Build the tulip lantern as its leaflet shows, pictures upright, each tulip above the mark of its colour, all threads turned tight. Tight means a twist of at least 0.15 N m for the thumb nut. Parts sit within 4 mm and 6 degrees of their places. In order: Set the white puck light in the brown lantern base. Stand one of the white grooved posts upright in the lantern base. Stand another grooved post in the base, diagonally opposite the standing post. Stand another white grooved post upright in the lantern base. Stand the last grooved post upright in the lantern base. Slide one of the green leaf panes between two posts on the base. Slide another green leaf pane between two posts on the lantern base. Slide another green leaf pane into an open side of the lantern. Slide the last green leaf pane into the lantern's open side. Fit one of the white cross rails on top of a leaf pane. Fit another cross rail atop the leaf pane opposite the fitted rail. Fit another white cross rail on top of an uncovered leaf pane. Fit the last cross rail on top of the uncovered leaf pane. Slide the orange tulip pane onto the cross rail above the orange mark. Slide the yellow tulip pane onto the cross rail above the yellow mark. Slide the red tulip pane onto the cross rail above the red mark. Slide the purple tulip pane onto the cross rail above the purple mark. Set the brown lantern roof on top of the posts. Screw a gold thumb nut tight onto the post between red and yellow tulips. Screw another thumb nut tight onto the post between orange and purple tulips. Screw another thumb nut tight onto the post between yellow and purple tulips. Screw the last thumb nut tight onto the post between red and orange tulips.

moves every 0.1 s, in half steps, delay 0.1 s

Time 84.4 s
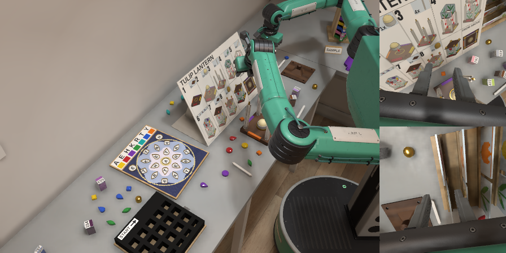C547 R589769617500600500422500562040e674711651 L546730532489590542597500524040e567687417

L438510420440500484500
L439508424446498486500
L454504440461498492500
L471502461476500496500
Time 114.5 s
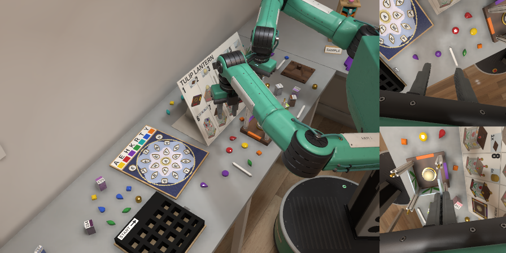C547 R562740530500600500422500563002e591693616 L531732483500600500597500524040e572681398

R502510499499498502500
R502510499
R502508499
R502508499
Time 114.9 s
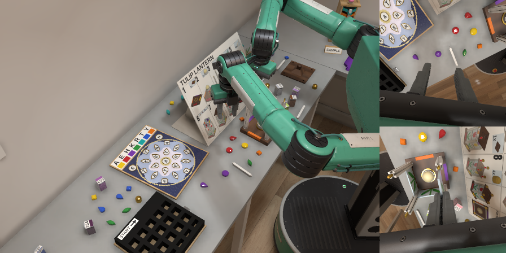C547 R562742530499600500421499562002e591694616 L531732483500600500597500524040e572681398

R502510499
R502510499
R502506499
R502502499
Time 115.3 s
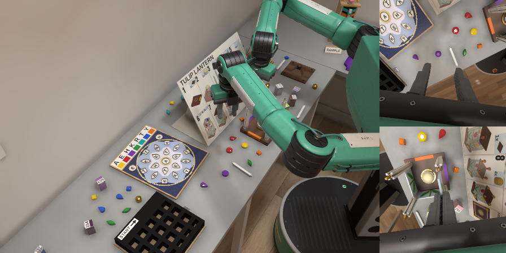C547 R562744529499600500421499562002e591696617 L531732483500600500597500524040e572681398

hold
hold
R502512499
R502528499
R502548499
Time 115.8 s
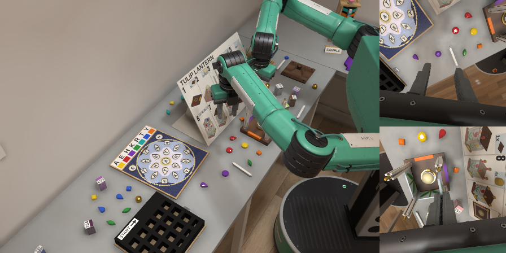C547 R562747529499600500421499562002e590697617 L531732483500600500597500524040e572681398

R501564498
R502574499
R502576499498500499500e498532499
R502572499e498532499
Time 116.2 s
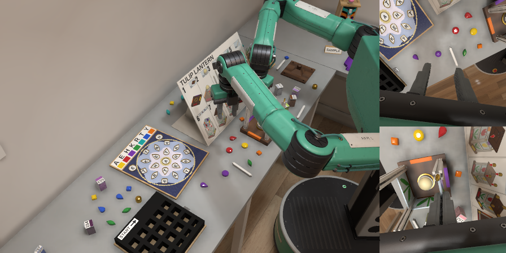C547 R562761529499600500421499562002e590705617 L531732483500600500597500524040e572681398

R502564499e495532497
R502548499
R502532499
R502516499
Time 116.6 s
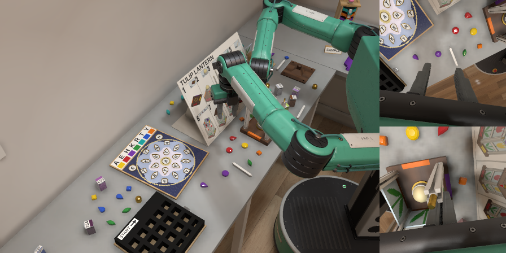C547 R562774529499600499421500562002e590710617 L531732483500600500597500524040e572681398

R502506499500500500517
hold
hold
hold
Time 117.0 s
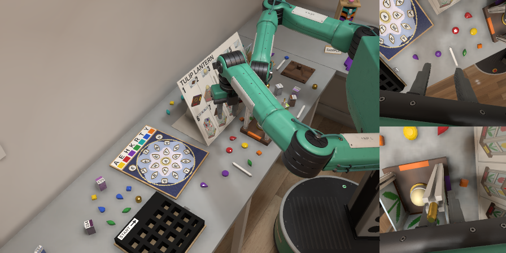C547 R562776529500600499421500562019e589711616 L531732483500600500597500524040e572681398

hold
hold
R501482498
R502460501
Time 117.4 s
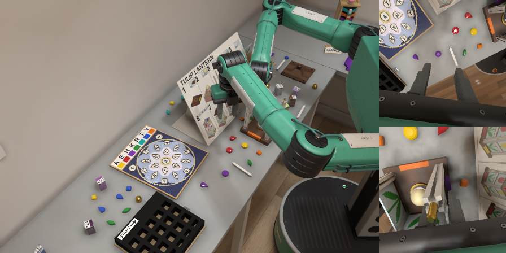C547 R562776529500600499421500562019e589710617 L531732483500600500597500524040e572681398

R503428503
R507402506
R512388518
R520390534502502501500
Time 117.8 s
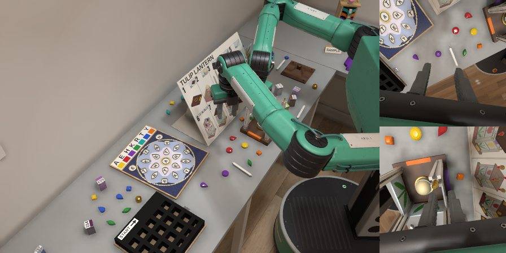C547 R562758531499600499421500562019e592702619 L531732483500600500597500524040e572681398

R529402555e547454541
R537414578
R540436599501500498500
R539456613
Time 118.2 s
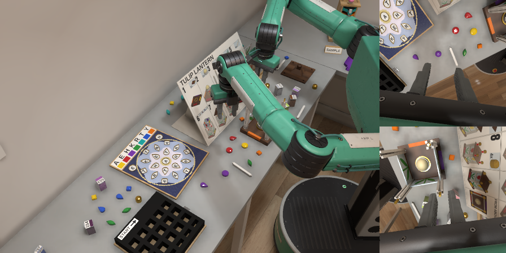C547 R569738545499600500422499563019e607695631 L531732483500600500597500524040e572681398

R533478620
R528496623
R519512625
R510522627500500500521
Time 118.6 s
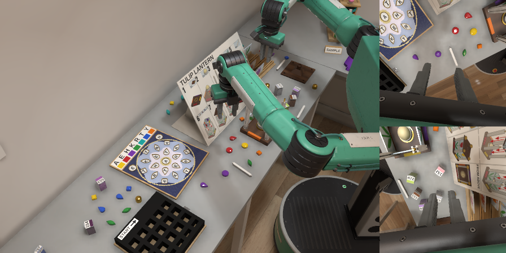C547 R576735571499600499422500562019e632701645 L531732483500600500597500524040e572681398

R502530625
R497536621
R488542617502502499500
R482546615
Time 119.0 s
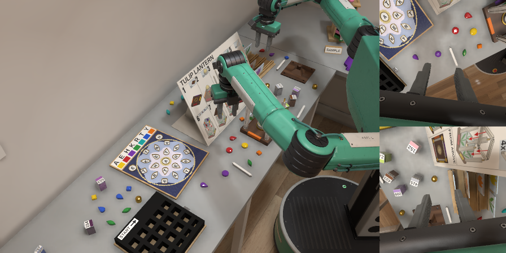C547 R576742599500600499422500563040e652706650 L531732483500600500597500524040e572681398

R475552611
R472554606
R469554595
R468552583
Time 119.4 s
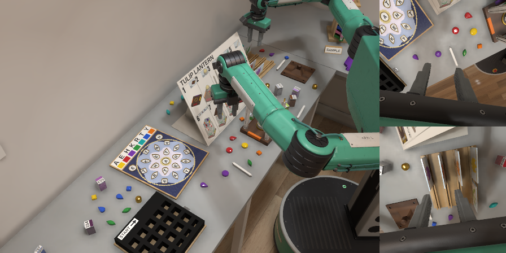C547 R571753623501600499423501563040e658708651 L531732483500600500597500524040e572681398

R464556575
R464560567
R473550547
R483536525
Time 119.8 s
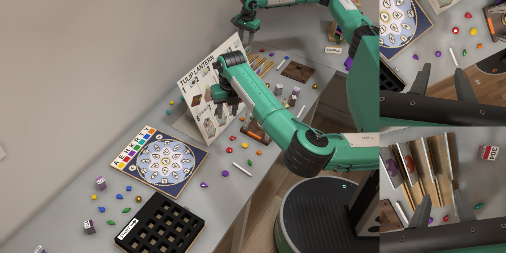C547 R564766640501600499423501563040e655709651 L531732483500600500597500524040e572681398

R492518508501500502500
hold
hold
hold
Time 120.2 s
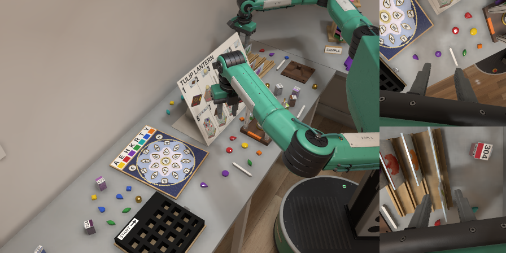C547 R562770642500600500423500563040e654709651 L531732483500600500597500524040e572681398

hold
hold
R501498496
R502498494
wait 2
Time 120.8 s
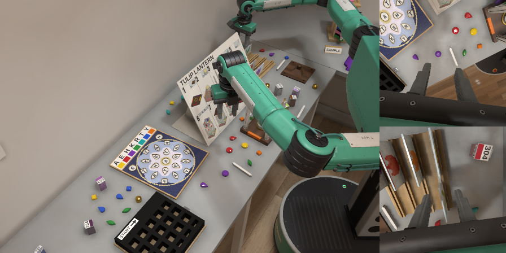C547 R562770642500600500423500563040e654709651 L531732483500600500597500524040e572681398

R502496499
hold
R508498502500500500479
R514502510
R525512517
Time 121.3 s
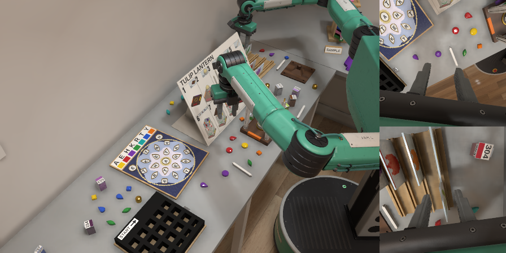C547 R564770643500600500422500563020e655709651 L531732483500600500597500524040e572681398

R533522523
R529530522
R516534510
R504530501
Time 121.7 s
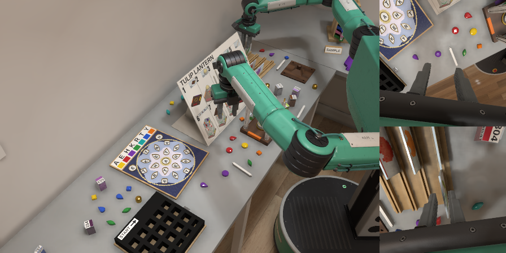C547 R569777647500600500423500563019e660709651 L531732483500600500597500524040e572681398

R501518498
R502510499
R502506499
R502502499
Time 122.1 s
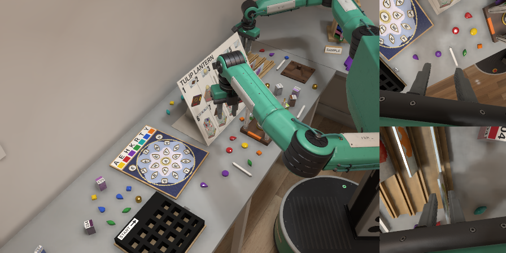C547 R569780647500600500423500563019e659709651 L531732483500600500597500524040e572681398

hold
R501498498500498500481
hold
hold
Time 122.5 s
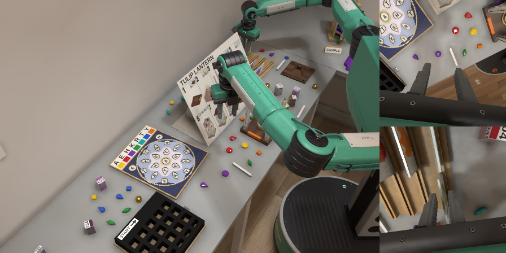C547 R568781647500600500422500563003e659710651 L531732483500600500597500524040e572681398

R503496497
hold
hold
hold
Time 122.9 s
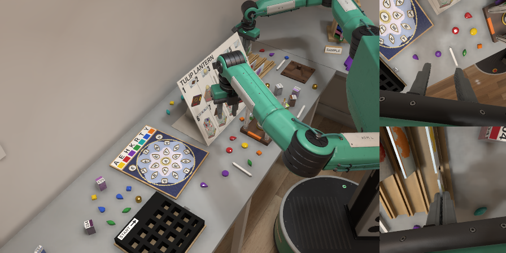C547 R569781647500600500422500563002e659709651 L531732483500600500597500524040e572681398

hold
hold
R502496499
hold
R504496499
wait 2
R501480498
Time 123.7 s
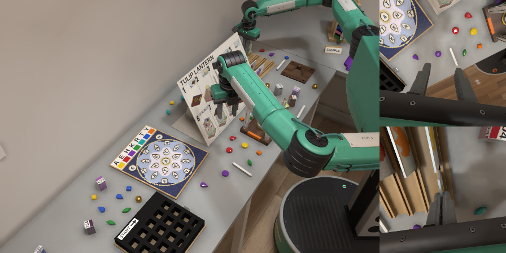C547 R569780647500600500422500563002e660709651 L531732483500600500597500524040e572681398

R501462498500502500500
R503440495502508501500
R506424491502514501500
R508422484500520500500
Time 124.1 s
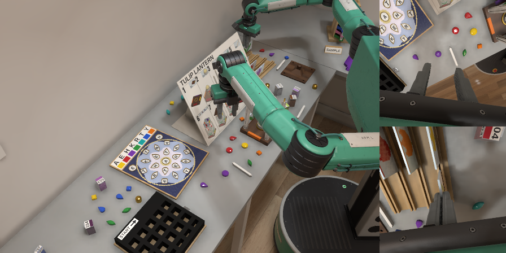C547 R569771647500600501425500566002e661709651 L531732483500600500597500524040e572681398

R513426472500526500500
R521420450500536500500
R529414429500548500500
R532418411501558498500
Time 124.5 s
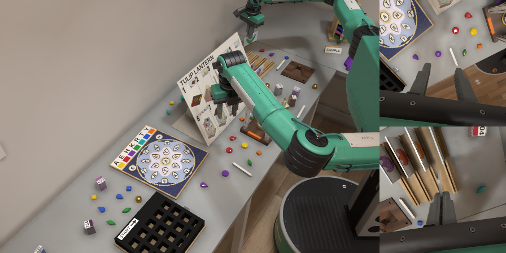C547 R572754638499600501442499582002e664708651 L531732483500600500597500524040e572681398

R531428397499562498500
R529440388500564500500
R527450383500566500500
R522458378499568498500
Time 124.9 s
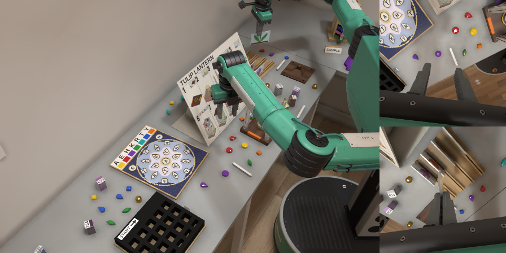C547 R578740616499600501486499599002e660707651 L531732483500600500597500524040e572681398

R518464375499566498500e430488492 Le499500504
R513470371500564500500
R507472372500560500500
R501480370499554498500
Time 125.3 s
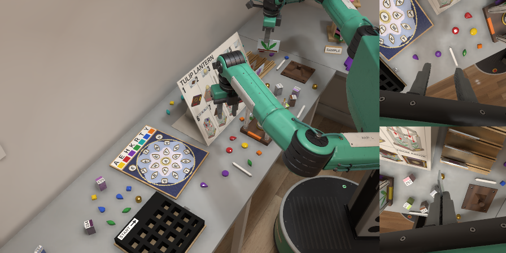C547 R581733589500600501535499594002e642704648 L531732483500600500597500524040e572681398

R497484369498546499500
R491488367500532500500
R486492370500518500500e376472437
R480496371e381472427
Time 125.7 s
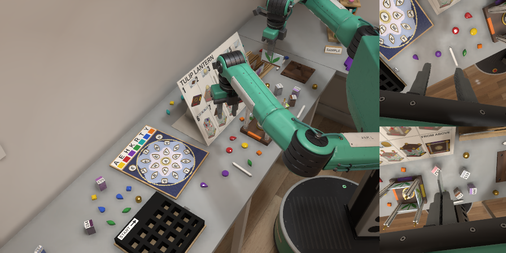C547 R579730562500600501561499580002e616699638 L531732483500600500597500524040e572681398

R476500372498502499500e384480416
R468504376e392484408
R464510379
R459518388
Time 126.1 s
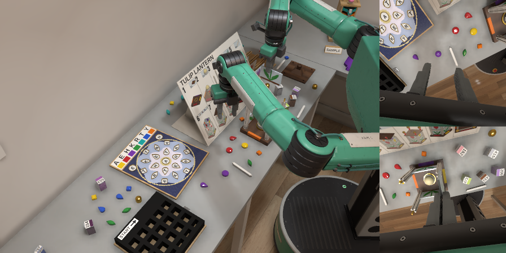C547 R572730535501600501562499578002e592694618 L531732483500600500597500524040e572681399

R459524403
R470526432499500502500
R483524461
R494514484
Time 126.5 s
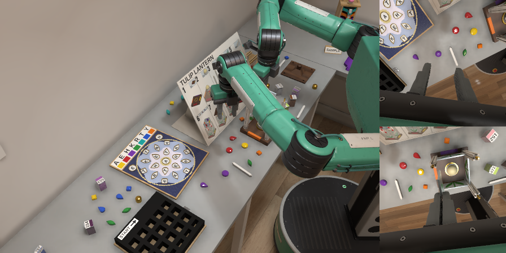C547 R565735517501600501562499578002e582695606 L531732482500600500597500524040e572681399

hold
hold
hold
hold
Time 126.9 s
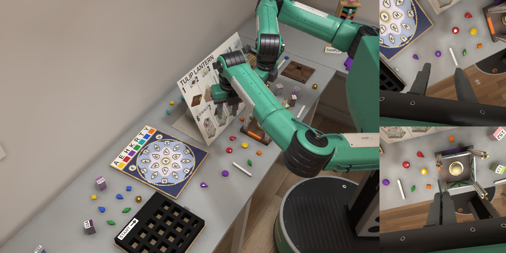C547 R564737515500600500562500578002e581696604 L531732483500600500597500524040e572681398

hold
R500498500
R499500502
R502500501
hold
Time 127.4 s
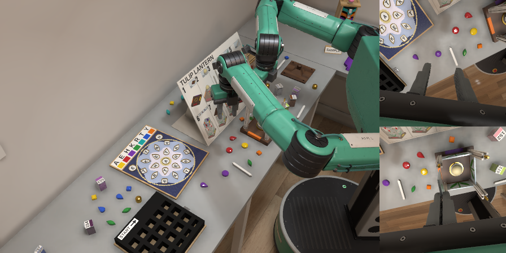C547 R563737516500600500562500578002e581696604 L531732483500600500597500524040e572681398

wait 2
R502500501
R502504501499500502500
R500508500
R500510500
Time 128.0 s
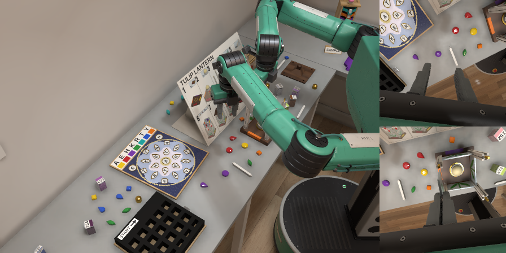C547 R563738516499600500562500578002e581697604 L531732483500600500597500524040e572681398

R502510501
R502510499
R502510499
R502510499
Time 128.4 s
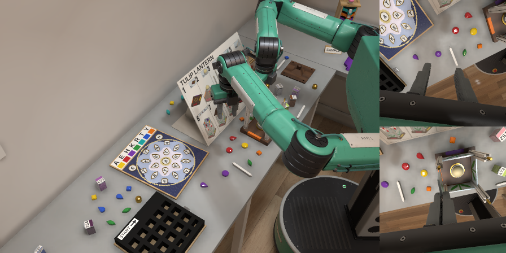C547 R563741516500600500562500578002e581698605 L531732483500600500597500524040e572681398

R502508499
R504508499
R504510501
R502510501
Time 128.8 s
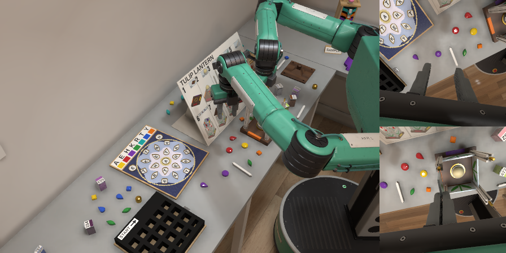C547 R563743516499600500562500578002e581700605 L531732483500600500597500524040e572681398

R502508499
hold
hold
hold
R500510500
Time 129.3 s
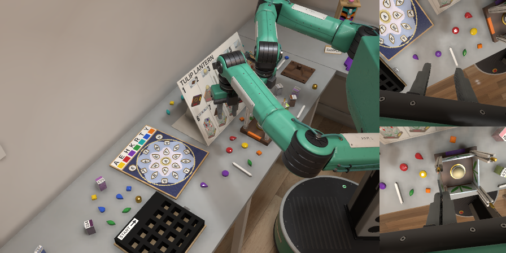C547 R563744516500600500562500578002e581700605 L531732483500600500597500524040e572681398

R500526500
R502548499
R502566499
R502576501e501536504
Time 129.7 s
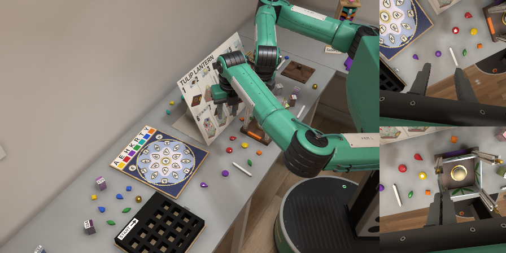C547 R563750516499600500562500578002e581704605 L531732483500600500597500524040e572681398

R502576499
R502572499
R502566499
R502550499
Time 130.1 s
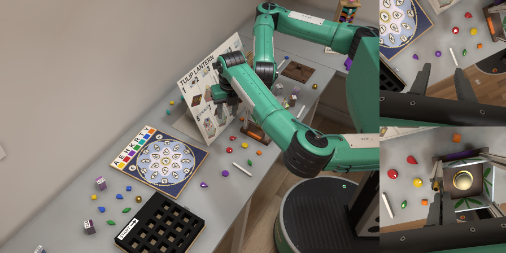C547 R563769516500600500562500578002e581714605 L531732483500600500597500524040e572681399

R502530499498500501500
R502516499
R502508501500500500517
hold
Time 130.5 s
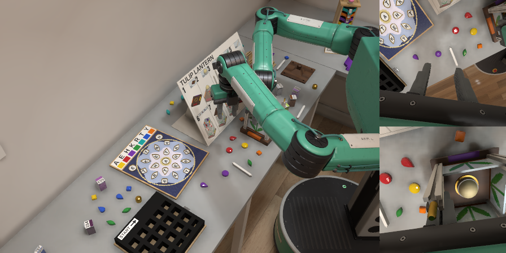C547 R563776516499600499562501578005e582717606 L531732483500600500597500524040e572681399

R502498499
hold
hold
hold
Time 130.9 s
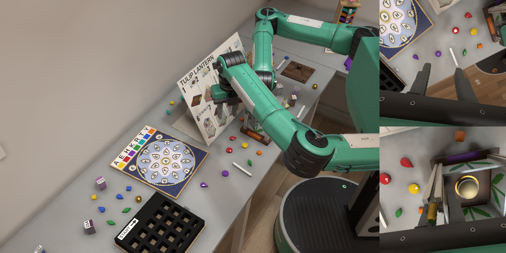C547 R563776516499600500562501578019e582717605 L531732483500600500597500524040e572681399

R502482501 L502486492500494500500
R500460500 L502476484500484500500
R500426500500504500500 L504474462500470500500
R496400499500508500500e496448499 L504480439500458500500
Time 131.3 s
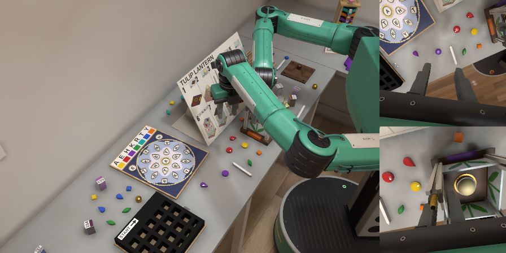C547 R563767516499600499563501577019e581713606 L531728479500600500593500536040e574679395

R492396500502512501500e497442495 L502494422502448501500
R485402502502516499500e499448498 L501510416500444500500
R471400509501520498500 L503520416500446500500
R459394514500522500500 L503518424500454500500
